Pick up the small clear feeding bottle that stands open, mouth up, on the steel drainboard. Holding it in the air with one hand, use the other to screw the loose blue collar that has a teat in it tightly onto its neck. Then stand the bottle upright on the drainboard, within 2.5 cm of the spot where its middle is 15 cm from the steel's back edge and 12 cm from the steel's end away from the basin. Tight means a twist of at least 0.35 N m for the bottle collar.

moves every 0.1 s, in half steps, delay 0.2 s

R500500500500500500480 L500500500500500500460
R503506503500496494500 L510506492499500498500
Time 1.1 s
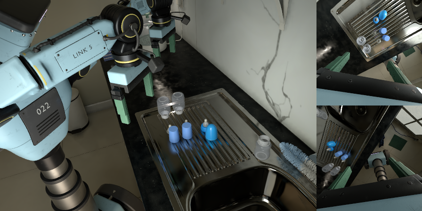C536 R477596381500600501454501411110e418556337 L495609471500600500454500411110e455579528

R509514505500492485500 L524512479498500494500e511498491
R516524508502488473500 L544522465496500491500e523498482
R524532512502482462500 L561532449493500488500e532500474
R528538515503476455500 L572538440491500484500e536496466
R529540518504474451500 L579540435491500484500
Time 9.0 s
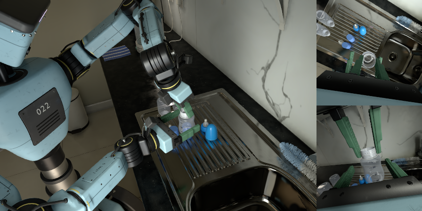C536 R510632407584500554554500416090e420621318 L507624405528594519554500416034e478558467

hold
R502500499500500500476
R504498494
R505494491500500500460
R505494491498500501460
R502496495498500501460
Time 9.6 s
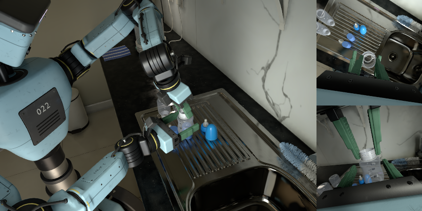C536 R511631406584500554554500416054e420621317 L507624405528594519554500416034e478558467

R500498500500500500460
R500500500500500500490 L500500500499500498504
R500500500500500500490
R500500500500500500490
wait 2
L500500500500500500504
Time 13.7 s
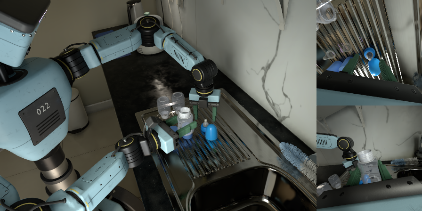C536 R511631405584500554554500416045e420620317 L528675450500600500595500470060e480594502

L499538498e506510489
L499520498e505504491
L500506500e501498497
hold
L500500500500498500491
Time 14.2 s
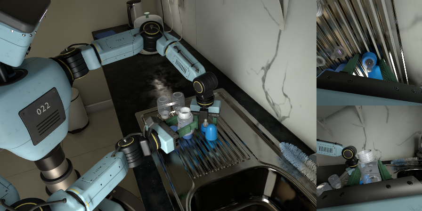C536 R511631405584500554554500416045e420620317 L527683450500600500595500470060e482596500

hold
L500500500500500500491
hold
L500500500500500500491
hold
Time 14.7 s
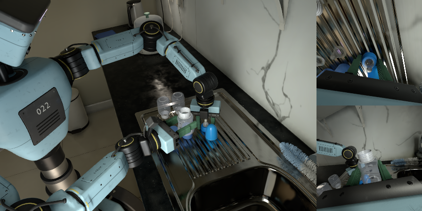C536 R511631405584500554554500416045e420620317 L528683450500600500595500470043e482596500

hold
hold
L499482498500502500491
L498460496500506500500
L498436494500508500500
L494420492500510500500
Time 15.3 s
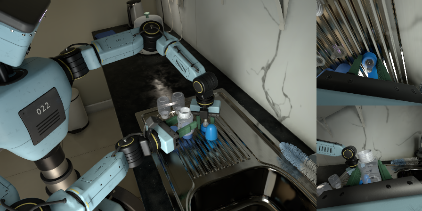C536 R511631406584500554554500416045e420620317 L527680450500600500595500469041e481594501

L493404483500514500500
L489396479500516500500e493462503
L484398472500518500500e495456493
L482400462500520500500
L478406453501520502500
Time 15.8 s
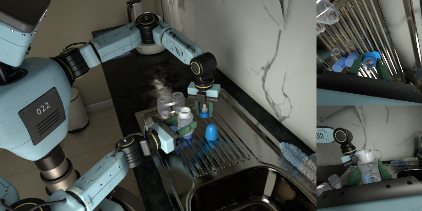C536 R511631405584500554554500416045e420620317 L526656446501600500591499458041e479585503

L473408446501520502500
L471410441500522500500
L470414439500524500500e503456460
L470416437500522500500e502454454
L469424435500520500500e503460449
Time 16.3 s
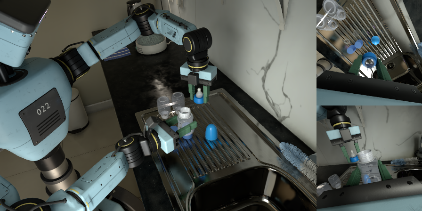C536 R511631406584500554554500416045e420620317 L518628430500600500579500439041e480574494

R500500500 L469442435500520500500e503468449
L471460434500516500500e503474449
L471478434500514500500e503480449
L470488437500512500500
L475494450500508500500
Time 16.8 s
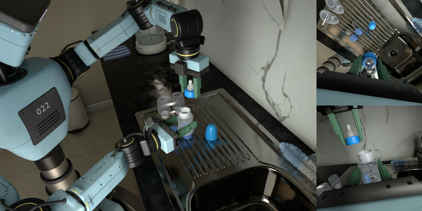C536 R511631406584500554554500416045e420620317 L510614412500600500568500426041e480566481

L483498464498506501500
L492500482
hold
hold
hold
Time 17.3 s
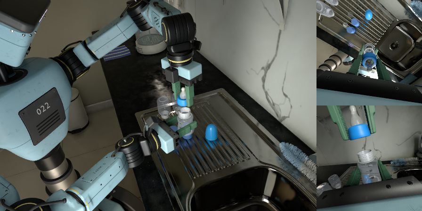C536 R511631406584500554554500416045e420620317 L506613404500600500564500423041e481565474

L501508502500488500500
L501516502500476500500
L499522503500472500500
L498524501500472500500
L500522500500472500500
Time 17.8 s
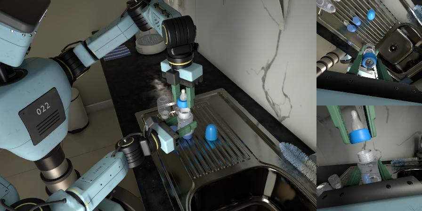C536 R511631405584500554554500416045e420620317 L506617405500600500576500435041e481566475

L500518500500472500500
L500514500498472501500e498496501
L500510500498472501500
L501506497500474500500
L501504497500474500500
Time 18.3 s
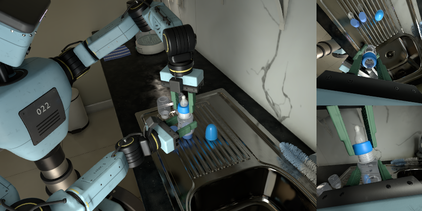C536 R511631405584501554554500416045e420620317 L506621404500600499590500457041e481566475

L502504499500472500500
L502504504500472500500
L499504503500472500500
L498506501500472500500
L499506498502472499500
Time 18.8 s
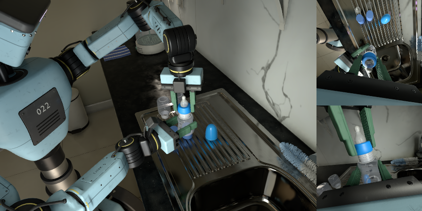C536 R511631405584500554554500416045e420620317 L506621405500600499598500482041e481565475

L499506498502474499500
L501508497500484500500
L502512499
L503516501
L501518502502506499500
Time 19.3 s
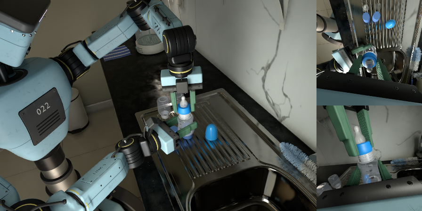C536 R512632405584501554554500416045e420621317 L506621404500600499600500497041e480565475

L501516502502532499500e502504499
L501516502502562499500e504508498
L501516502502586499500e508516499
L501508502501602497500e510520502
L501504502501608497500e508518503
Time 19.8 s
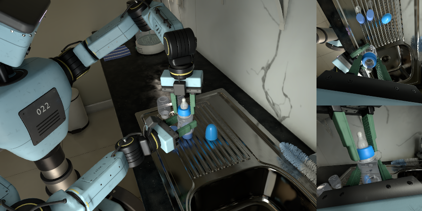C536 R511631406584500554554499416045e420620317 L506623404499600499591500459041e481566475

L499504503501610497500
L501504502501610497500
L501504502501608497500e506514500
L501504502501608497500
L501504502501608497500
